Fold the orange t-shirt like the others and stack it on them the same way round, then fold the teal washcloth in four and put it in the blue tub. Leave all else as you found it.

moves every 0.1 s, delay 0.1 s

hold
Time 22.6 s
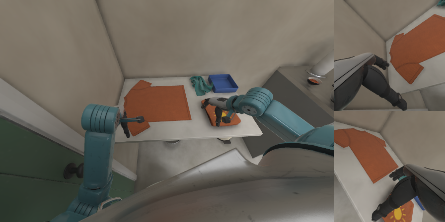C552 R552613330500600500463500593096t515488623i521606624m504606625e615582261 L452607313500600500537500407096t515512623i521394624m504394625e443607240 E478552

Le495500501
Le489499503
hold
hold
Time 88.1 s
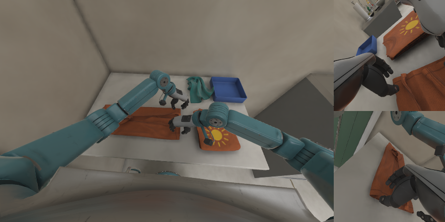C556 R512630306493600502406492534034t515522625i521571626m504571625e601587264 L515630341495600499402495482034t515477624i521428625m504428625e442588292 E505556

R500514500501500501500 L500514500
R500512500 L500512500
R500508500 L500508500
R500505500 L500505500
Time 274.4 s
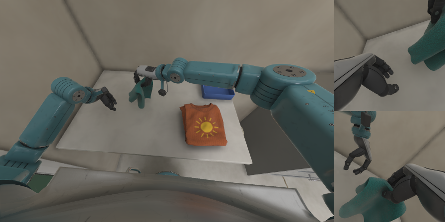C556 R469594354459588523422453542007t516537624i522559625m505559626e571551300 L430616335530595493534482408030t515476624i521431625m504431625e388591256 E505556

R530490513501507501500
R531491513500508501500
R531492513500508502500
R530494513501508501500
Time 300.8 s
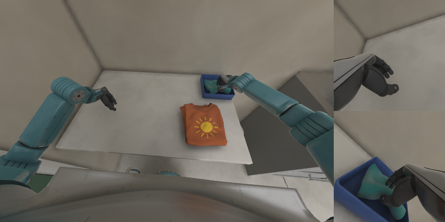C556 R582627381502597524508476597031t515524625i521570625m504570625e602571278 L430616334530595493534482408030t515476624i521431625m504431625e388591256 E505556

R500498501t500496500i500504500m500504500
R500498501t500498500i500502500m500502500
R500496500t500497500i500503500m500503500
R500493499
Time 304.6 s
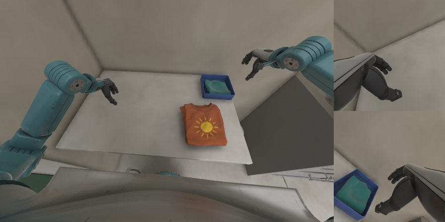C556 R593582363503596527508472596076t515501625i521593625m504593626e623552261 L437599336520598499524494403062t515492624i521415626m504415625e390588267 E505556

R509490484t500496500i500503500m501503500 L506488501502503503500t500507500i500494500m501494500
R508492484i500503500m501503500 L505489501502502502500t500503500i500498500m500498500
R508493484t500498500i500503500 L505490501501502501500t500507500i500493500m500493500
R507494485t500498500i500503500m500503500 L505491501501502501500t500502500i500498500m500497500
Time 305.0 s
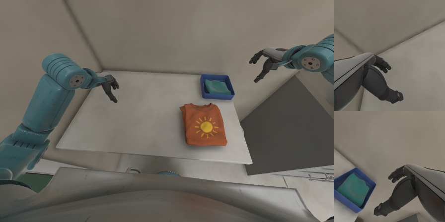C556 R597578355503596527508473596085t515496625i522597625m504597626e627549254 L440594337516599501521498402073t515497624i521409626m504410625e391586271 E505556

R507496487 L504492501501502502500t500507500i500493500m500493500
R506497489 L503494501t500506500m500494500
L502497500
R501499498 L501499500501500500500m500498500
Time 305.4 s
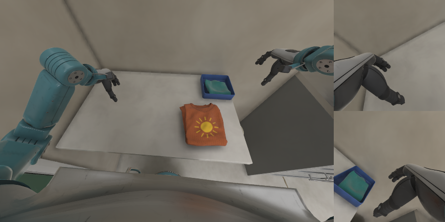C556 R600576349502596527508473596090t515494625i522600625m504599626e630547248 L441591337514599502518499402088t515505624i521402626m504402625e393585274 E505556

hold
hold
R500500500
hold
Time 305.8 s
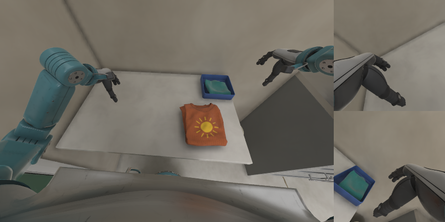C556 R600576349502596527508473596090t515494625i522600625m504599626e630547248 L442591337514599503518500402090t515506624i521401626m504401625e393585274 E505556

hold
hold
hold
hold
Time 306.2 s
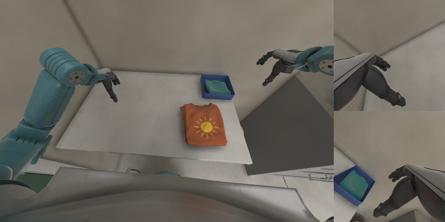C556 R600576349502596527508473596090t515494625i522600625m504599626e630547248 L441591337514599503518500402090t515506624i521401626m504401625e393585274 E505556

hold
hold
hold
hold
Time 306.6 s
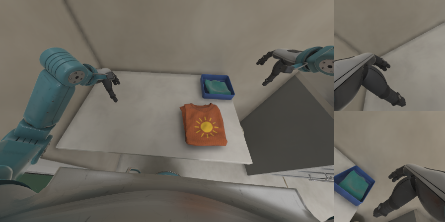C556 R600576349502596527508473596090t515494625i522600625m504599626e630547248 L441591337514599503518500402090t515506624i521401626m504401625e393585274 E505556

done
